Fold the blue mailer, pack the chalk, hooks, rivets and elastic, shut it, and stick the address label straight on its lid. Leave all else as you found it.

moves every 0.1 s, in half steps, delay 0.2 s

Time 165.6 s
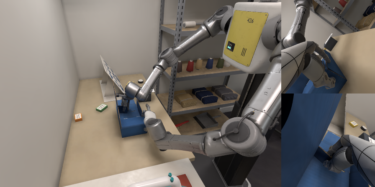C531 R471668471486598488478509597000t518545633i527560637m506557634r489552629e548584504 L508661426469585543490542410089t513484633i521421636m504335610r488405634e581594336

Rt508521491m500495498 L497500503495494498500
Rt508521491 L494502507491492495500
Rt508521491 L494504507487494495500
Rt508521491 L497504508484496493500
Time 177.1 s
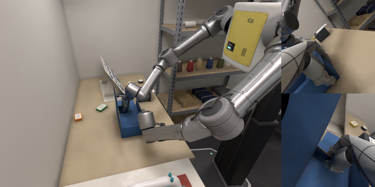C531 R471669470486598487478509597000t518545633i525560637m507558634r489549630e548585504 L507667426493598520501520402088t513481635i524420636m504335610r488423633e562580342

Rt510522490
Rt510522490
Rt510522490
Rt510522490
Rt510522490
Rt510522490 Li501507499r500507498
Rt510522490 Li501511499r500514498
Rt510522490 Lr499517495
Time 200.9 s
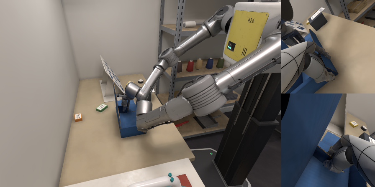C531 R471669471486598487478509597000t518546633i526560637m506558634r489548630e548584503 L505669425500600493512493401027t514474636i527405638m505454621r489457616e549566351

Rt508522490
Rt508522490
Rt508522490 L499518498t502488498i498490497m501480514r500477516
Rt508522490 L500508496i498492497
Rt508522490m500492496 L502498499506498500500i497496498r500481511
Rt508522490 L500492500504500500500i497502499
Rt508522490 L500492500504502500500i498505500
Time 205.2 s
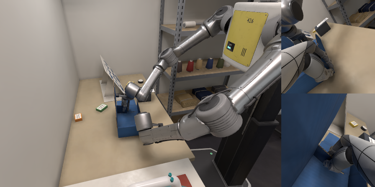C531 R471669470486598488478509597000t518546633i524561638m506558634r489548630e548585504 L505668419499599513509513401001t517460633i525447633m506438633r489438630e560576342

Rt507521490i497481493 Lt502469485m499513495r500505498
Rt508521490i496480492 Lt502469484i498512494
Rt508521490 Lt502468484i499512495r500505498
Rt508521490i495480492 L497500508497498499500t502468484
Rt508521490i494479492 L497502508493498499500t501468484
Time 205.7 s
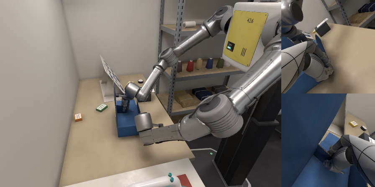C531 R471669471486598488479509597000t518546633i527562638m506558634r489549630e548585504 L505668419499599514508514401000t517457632i522451632m505439634r489439630e560577341

Rt508521490i494480492 L497504508490500497500t501467483
Rt508521490 L497504508488500496500t501467483r500505498
Rt508521490 L499506509486500497500t501466483m501513494
Rt507521490i499481493 L499510509484500498500t500466483
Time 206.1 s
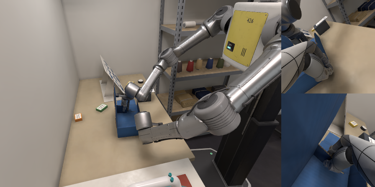C531 R471669471486598488479509597000t518546633i526562638m506558634r489549630e548585504 L504669419500600509509509401000t517458632i521452632m505440634r488440630e558575343

Rt507521491 L499512507484500498500t500465483
Rt507521490 L500516506483502496500t505463481i499514492m500510496r501502500
Rt507521491i498480493 L500518506483502496500t505463480
Rt507521490 L500518506488502498500t505463481
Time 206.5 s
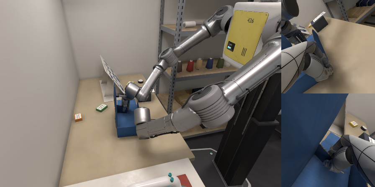C531 R471669471486598488478509597000t518546633i524562638m506557634r489549630e548585503 L504669420501600501510500400000t517458633i521453632m506440634r488440630e554571346

Rt508521490i497479492 Lt505463480r500503499
Rt508521491 Lt505462480m500511496
Rt508521490i495478491 Lt505462480i497511494r500503499
Rt508521490 Lt505462480
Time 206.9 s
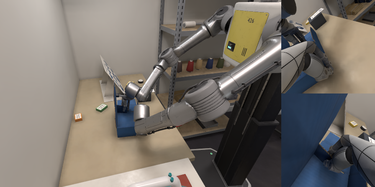C531 R471669471486598488479509597000t518546633i526563638m506557634r489549630e548585503 L504670420502600495509495401000t517459633i522456631m506440634r489440630e551568349

Rt508521490 Lt505462480
Rt508521490 Lt505462480m500511495r500503499
Rt508521490i494478492 L502520504493502499500t505462480
Rt508521491m500493497 L502522506490502497500t505462480
Rt508521491 L502524506488500498500t505462480
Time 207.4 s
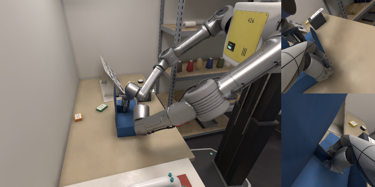C531 R471669471486598488479509597000t518546633i527562638m506557634r489549630e548585503 L504670420502600495509494401000t517459633i523455631m506440634r489440630e551568349

Rt508521491i496479492 Lt505461480
Rt508521490i497479492 Lt505461480
Rt508521490 Lt505461479
Rt508521490 Lt505461479
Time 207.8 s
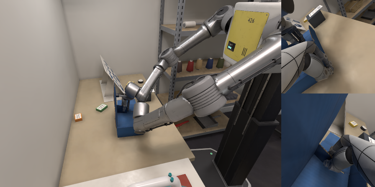C531 R471669471486598488479509597000t518546633i523562638m507558634r489549630e548585503 L504670420503599490510490401000t517459633i523456631m506441633r489441630e549566351

Rt508521490 Lt505461479
Rt508521490i495478491 Lt505461479
Rt508521490 Lt505461479
Rt508521490i497479492 Lt508462480m500492499r500492499
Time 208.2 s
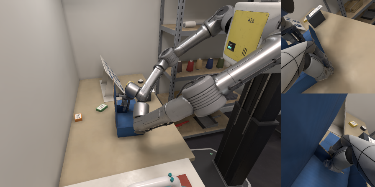C531 R471669471486598488479509597000t518546633i526563638m507558634r489549630e548585503 L504670420503599490510490401000t517459633i523456631m506441633r489441630e549566351

Rt508520490i500481493 Lm499492499r501492499
Rt508520490 Lm499492499r501492499
Rt508521490i498480492 Lm500491499r500494500
Rt508521490i497479492 Lm501490500r500498501
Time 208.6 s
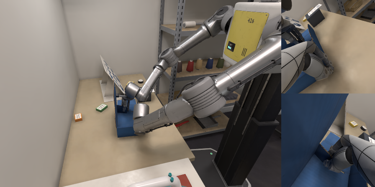C531 R471669471486598488479509597000t518546633i524563638m507558634r489549630e548585503 L504671419503599489510489401000t517457633i524454632m506435632r489435629e549567352

Rt508520490 Lm502493502
Rt508520490 Lm503500503r500502501
Rt508520491i498479493 Lm503508502r499504500
Rt508520491 Lm503508502r499506500
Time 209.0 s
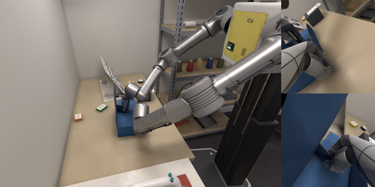C531 R471669471486598488479509597000t518547632i524563638m507558634r489549630e548585504 L504672419503599489509488401000t518453632i525450634m506424632r490429630e549567352

Rt508520491i498479492 Lm502509501r499506499
Rt508520491i497478492 Lm501510500
Rt508520491 Lm500512498r500502498
Rt508521491 Li495516491m500513496r501500498
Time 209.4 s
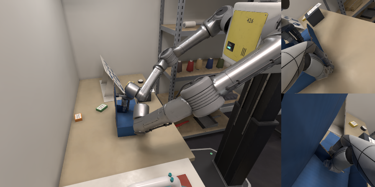C531 R471669471486598488479509597000t518546632i525563638m507558634r489549630e548585504 L504672420503599489510488401000t518454632i525450634m507427635r489433631e549567352

Rt508520491 Lm500510494r501497498
Rt508520491 Lm500506495r501495499
Rt508520491 Lm500491499r500486502
Rt508520491 Lr499484503
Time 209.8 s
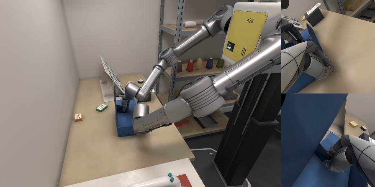C531 R471669471486598488479509597000t518547633i524563638m507558634r489549630e548585504 L504672420503599489510488401000t518454632i524449634m507433634r489432628e549567352

Rt508520491 Lm500490499r499487502
Rt508520491 Lm501488501
Rt508520491 Li495519490m502486502
Rt508520491m499492496 Lm503483503
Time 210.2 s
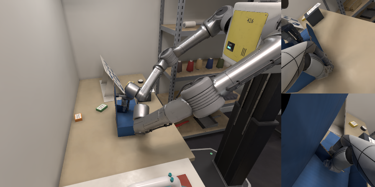C531 R471669471486598488479509597000t518547633i524563638m507558634r489549630e548585504 L504673419503599489509488401000t519451631i525447635m506424632r489415631e549567352

Rt508520491 Lm504483503
Rt508520491 Lm504483502
Rt508520491m500492496 Lm505483502
Rt508520491
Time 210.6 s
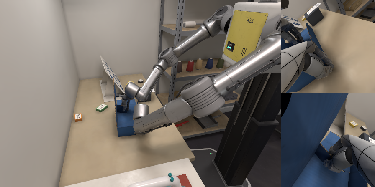C531 R471669471486598488479509597000t518547633i524563638m506557634r489549630e548585504 L504672419503599488510488401002t519450631i526446635m507419633r489414631e549567352

Rt508520491 Lm504484502
Rt508520491 Lm503485502
Rt508520491 Lm502486502
Rt508520491 Lm502488502
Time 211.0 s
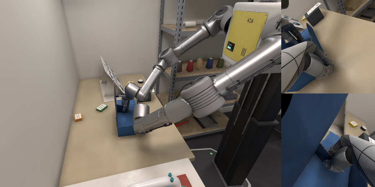C531 R471669471486598488479509597000t518547633i524563638m506557634r489549630e548585504 L504672419503599488510488401003t519450631i526445636m507416633r489414631e549567352

R505502496t508520491 L501500508m501489503
R505498496t508520491 Lm501491503
R503496497t508520491 L501498508m501492503
R503494497t508520491 L500496506m501493503
R503490497t508520491
R503490497t508520491 L502496504
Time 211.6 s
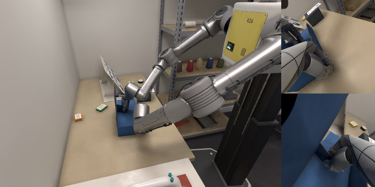C531 R470668471486598488479509597000t518547633i524564638m506557634r489549630e548584504 L504672420503599489510488401003t519450631i526445636m507416633r489414631e549567352

Rt508520491i498478492 Lm502494503
Rt508520491
Rt509520491 Lm502495503
Rt509521491i495478492
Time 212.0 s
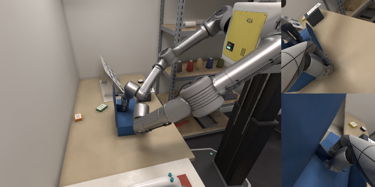C531 R470667472486598488479509597000t518546633i525563638m506557634r489549630e548584505 L504672420503599488509488401003t519449631i526445636m506415633r489414631e549567352

Rt509521491 Lm503495503
Rt509521491 Lm503494503
Rt508520490i499479492 L502498506499502498500
Rt508520490 Lm503493503
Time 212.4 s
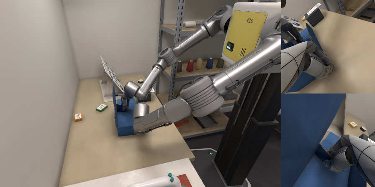C531 R470667471487598488479509597000t518546633i523563638m506557634r489549630e548584505 L504672420503599489509488401003t519450631i526445636m507416634r489414631e549567352

Rt508520490 L502496504m503492503
Rt509520491i497478492
Rt509520491i496478492 L502494504m503491503
Rt509521491 L502492504m503490503
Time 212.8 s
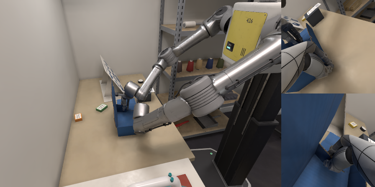C531 R470667472487598488479509597000t518546633i525563638m506557634r489549630e548584505 L504672420503599488509488401003t519450631i526445636m507416634r489414631e549566352

Rt509521491 L502492504
Rt509520490 Lm502489503
Rt508520490 Lm502489502
Rt508520490 Lm502488502
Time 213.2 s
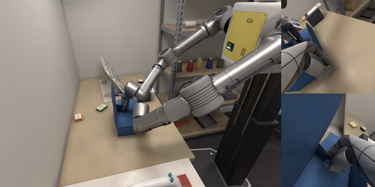C531 R470667471487598488479509597000t518546633i524563638m506558634r489549630e548584505 L504671419503599488509488401003t519449631i526445636m507415634r489414631e549566352

Rt508520491 Lm502488502
Rt508520491i498479492 Lm500508503r500510501
Rt508520491 Lr499510501
Rt508521491 Lm501507502r499511500
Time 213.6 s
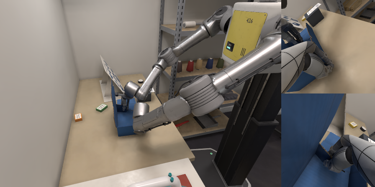C531 R470667471487598488479509597000t518546633i524563638m506557634r489549630e548584505 L504671419503599488509487401003t519449631i526444636m507414634r489415631e549565352

Rt508521491 Lm501504501r499512499
Rt509521491 Lr499512499
Rt509520490 Lm501502501r500512498
Rt509520490 Li493522489m501501502r501513497
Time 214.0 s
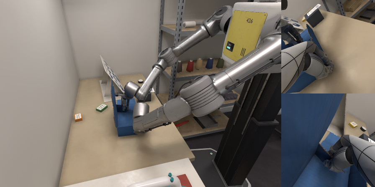C531 R470667471487598488479509597000t518546633i524563638m506557634r489549630e548584505 L504671420503599489509488401002t519450631i526445636m506418636r487428632e549566351

Rt509520490
Rt508520491 Li493522489m501500503
Rt508520491
Rt509521491 Lm501498503
Rt509521491 Li493522488m501497502
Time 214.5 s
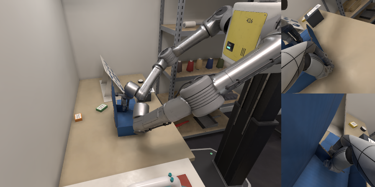C531 R470667471487598488479509597000t518546633i524563638m506557634r489549630e548584505 L504671420503599489508488401002t519451632i527446635m506420637r488433632e549566351

Rt509521491 Lm502496502
Rt509521490 L501498502504498500500i493523488m502495503
Rt509521490 L502498499513498501500
Rt509520490 L501498497518500501500m502493503r501510496
Rt508520490 L501496497520500502500m502492502
Rt508521490 L502496499523500504500i494522488m502491503r500511496
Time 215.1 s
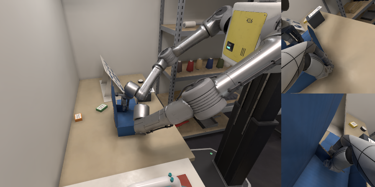C531 R470667471487598488479509597000t518546633i524563638m506558634r489549630e548584505 L504671420502600494509493401001t519451632i525448635m506421638r488433632e551568349

Rt508521491 L501496497526498505500r500511496
Rt508521491 L499498498519498503500m502496502r501510496
Rt508521491 L501498502510500503500
Rt509521490 Li494521488m502499501
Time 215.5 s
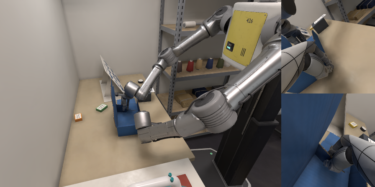C531 R470667471487598488479509597000t518546633i524563638m506557634r489549630e548584505 L504671419500600509509509401003t519450631i525448635m506414641r487433632e558576344

Rt509521490 Li494522488m502499501r500510496
Rt509521490 Li495519490m502499502
Rt508521490 Lm500503498r501515494
Rt508521490 Lm500505497
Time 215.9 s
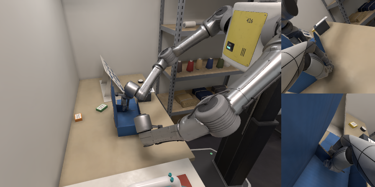C531 R470667471487598488479509597000t518546633i524563638m506558634r489549630e548584505 L504671419500599513509513401004t519450631i525448635m507412643r488433632e560578343

Rt508521490
Rt508521490 Lm501499499
Rt508521490 Li495521489m501496500
Rt508521490
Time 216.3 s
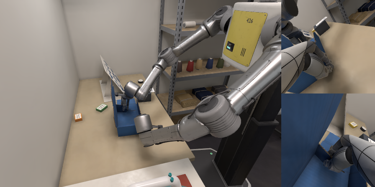C531 R470667471487598488479509597000t518546633i524563638m506558634r489549630e548584505 L504671419499599513508513401002t519450631i525447635m506416640r488433632e560578343

Rt508521490 Lm501496499
Rt508521490 Li495521488
Rt508521490 Li494522488m501496499
Rt508521490 Lm501496500
Rt508521490 Lm501496500
Rt508521490 Li493523487
Rt508521490 Lm500497499
Rt504511496i499489497m500496498 Li492525486m500497499
R505496496t500501500i500499500m500499500 L499498503i494522488
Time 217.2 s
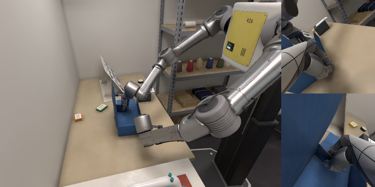C531 R470667471487598488479509597000t518546633i524563638m506558634r489549630e548584505 L504671419499599513508513401005t519450631i526446635m506412639r488433632e560579343

Rt500499500i499500500m500501500r500501500 L499500503m501497500
R504494498i500500499 L501502502i493523487
Rt500500499i500499499m500501499r500502500 L501500502i493524486m501497499
Rt500499499i500500499r500502500 Li493525486
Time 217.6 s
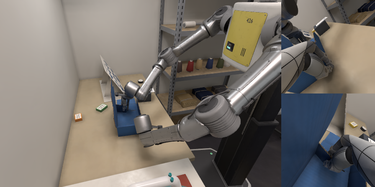C531 R470667471487598487478509597001t518545633i524566638m506559635r489549630e548584505 L504672419499599513508513401005t519450631i525446635m505411638r488433632e560579343

Rt499495500i499504499m500505500r500506500
Rt498489501i499509499m500510501r500512501
R504482505t498487501i500507498m500512501r500516501 L503498501
R507454508i501504499
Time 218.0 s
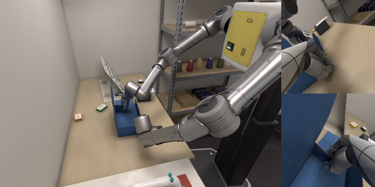C531 R470667471486598487478510597008t517541633i523568637m506563634r489554630e548584505 L504672420499599513509514401005t519449630i526445635m505411637r488433632e560579344

R511436511i501500499r500510501 Li492526485
R513434510i501499500e488476535
R515434505500494500500t500499501e488474533 Li492527485m501498500
R519436492503486501500m500499500e491478532 Lr500515494
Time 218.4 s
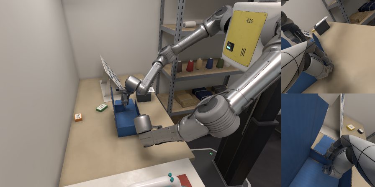C531 R472657472486598487478510597027t515530634i524573635m506573635r489570631e547582511 L504672420499599513509513401005t519449630i526445635m505411637r488433632e560579344

R519450483504476500500
R512472482505468502500
R508486482506462504500
R506490482506462504500
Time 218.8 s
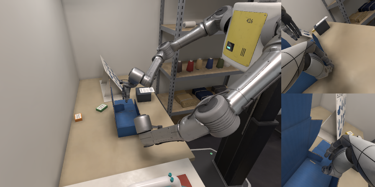C531 R475645470486598487465507593027t515529634i525572636m506572635r489572631e546577520 L504672420499599513509513401005t519449630i526445636m504411637r487433632e560579344

R506492482506462504500
R506494482506462504500e495482515 Li492528484m502499500
R506494482504462505500e493480516 Lr501515493
R504494483504462505500
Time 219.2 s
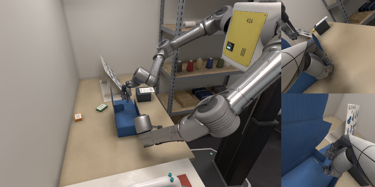C531 R476644466487598488439501579027t515529635i525572636m506572635r489572631e546575524 L504672420499599513509513401005t519449630i526445636m504411637r487433632e560579344

R504494483505464502500 Li492528484
R504494483506464504500
R506494482504462505500
R506494482504462505500 Li492529483m502499500
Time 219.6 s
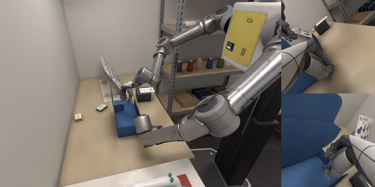C531 R476642462487599489419496559027t515529635i525572636m506572635r489572631e545571528 L504672420500599513509513401005t519449631i526445636m504411637r487434632e560579344

R504496483504462505500e495480513
R505496481503462503500
R504496483503462503500 Li491529483m502500500
R504496483504462505500
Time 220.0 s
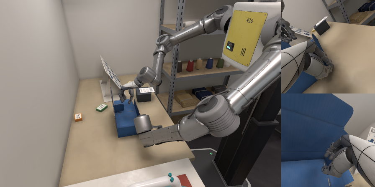C531 R477642458487599490406491532027t515529635i525572636m506572635r489572631e545568532 L504672420500599513509513401005t519449631i526445636m504411637r487434632e560579344

R503494481502464506500 Li491529483
R503496481502464504500e494482507 Lm502499500
R503498481503462503500e492480506
R503498481503462503500e493484505
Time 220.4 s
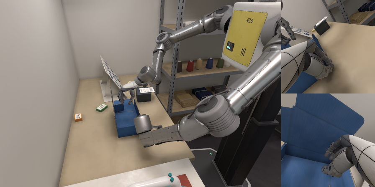C531 R477641454487599489401487504027t515529635i525572636m506572635r489572631e544565535 L504672420500599513509513401004t519449631i526446635m504412637r487434632e560579344

R502498480502462504500e494486502
R502498480502462504500e493484499
R502498480502462504500
R501498482502462504500
